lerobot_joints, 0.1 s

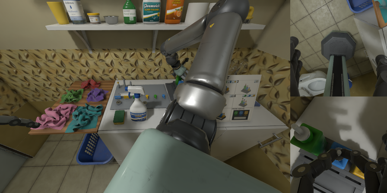R joints 7 128 -48 99 -70 -2 -67, 158 -808 997, -38 -53 -76, -87 48 10, 2, tips 0 -10 144, 23 78 145, 0 9 146, -23 78 145. L joints 143 10 -117 96 -69 50 -98, 485 29 1132, 0 0 -100, 0 -100 0, 126, tips 0 76 145, 23 -74 147, 0 -74 147, -23 -74 147. Torso joints 674. Base. Head -61 42. Camera 94 -75 1407, 36 -64 -68, -87 -49 0
{"right_j1.pos": 7.5, "right_j2.pos": 128.1, "right_j3.pos": -48.5, "right_j4.pos": 99.1, "right_j5.pos": -69.7, "right_j6.pos": -2.2, "right_j7.pos": -67.3, "right_grip.pos": 1, "right_thumb_x.pos": 0.0, "right_thumb_y.pos": -10.1, "right_thumb_z.pos": 143.9, "right_index_x.pos": 23.0, "right_index_y.pos": 78.4, "right_index_z.pos": 144.7, "right_middle_x.pos": 0.0, "right_middle_y.pos": 9.4, "right_middle_z.pos": 145.8, "right_ring_x.pos": -23.0, "right_ring_y.pos": 78.5, "right_ring_z.pos": 144.6, "left_j1.pos": 142.7, "left_j2.pos": 10.2, "left_j3.pos": -117.2, "left_j4.pos": 95.8, "left_j5.pos": -69.1, "left_j6.pos": 49.8, "left_j7.pos": -97.8, "left_grip.pos": 100, "left_thumb_x.pos": 0.0, "left_thumb_y.pos": 75.7, "left_thumb_z.pos": 144.9, "left_index_x.pos": 23.0, "left_index_y.pos": -74.0, "left_index_z.pos": 146.6, "left_middle_x.pos": 0.0, "left_middle_y.pos": -74.0, "left_middle_z.pos": 146.6, "left_ring_x.pos": -23.0, "left_ring_y.pos": -74.0, "left_ring_z.pos": 146.6, "t1.pos": 673.9, "forward.pos": 0.0, "left.pos": 0.0, "turn_left.pos": 0.0, "pan.pos": -60.5, "tilt.pos": 42.4}

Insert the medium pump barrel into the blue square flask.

{"right_j1.pos": 7.4, "right_j2.pos": 128.0, "right_j3.pos": -48.5, "right_j4.pos": 99.0, "right_j5.pos": -69.7, "right_j6.pos": -2.1, "right_j7.pos": -67.4, "right_grip.pos": 0, "right_thumb_x.pos": 0.0, "right_thumb_y.pos": -9.1, "right_thumb_z.pos": 143.4, "right_index_x.pos": 23.0, "right_index_y.pos": 78.8, "right_index_z.pos": 144.5, "right_middle_x.pos": 0.0, "right_middle_y.pos": 7.4, "right_middle_z.pos": 144.8, "right_ring_x.pos": -23.0, "right_ring_y.pos": 78.1, "right_ring_z.pos": 144.8, "left_j1.pos": 142.7, "left_j2.pos": 10.1, "left_j3.pos": -117.2, "left_j4.pos": 95.7, "left_j5.pos": -69.1, "left_j6.pos": 49.8, "left_j7.pos": -97.8, "left_grip.pos": 100, "left_thumb_x.pos": 0.0, "left_thumb_y.pos": 75.7, "left_thumb_z.pos": 144.9, "left_index_x.pos": 23.0, "left_index_y.pos": -74.0, "left_index_z.pos": 146.6, "left_middle_x.pos": 0.0, "left_middle_y.pos": -74.0, "left_middle_z.pos": 146.6, "left_ring_x.pos": -23.0, "left_ring_y.pos": -74.0, "left_ring_z.pos": 146.6, "t1.pos": 673.9, "forward.pos": 0.0, "left.pos": 0.0, "turn_left.pos": 0.0, "pan.pos": -60.5, "tilt.pos": 42.4}
